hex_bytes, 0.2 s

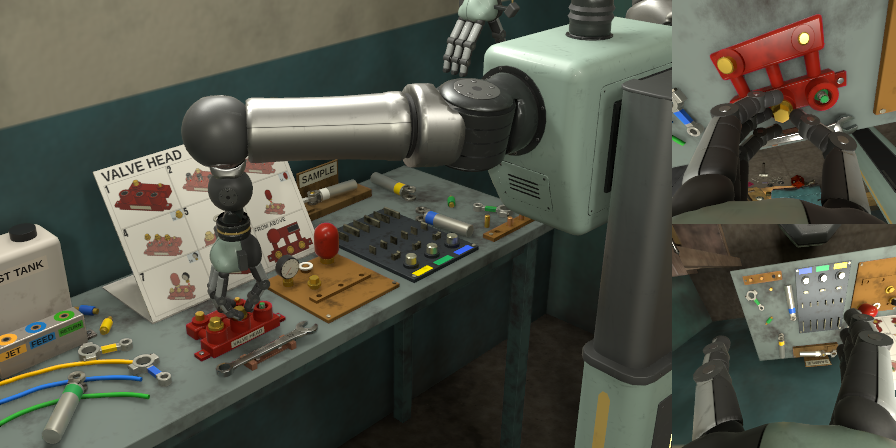R 286 477 1759, 0 100 0, -77 0 -64, 126, tips 0 -75 145, 23 74 147, 0 74 147, -23 74 147. L -197 813 1353, 0 100 0, 93 0 37, 20, tips 0 16 144, 23 -10 144, 0 -21 147, -23 -8 144. Base. Camera 873, -1 43 90, 100 3 0

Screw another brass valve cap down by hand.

800800800800800800000800800800800800800800800800800800800800800800800800800C2E80082C8068007C58148008008008007B1814800800800
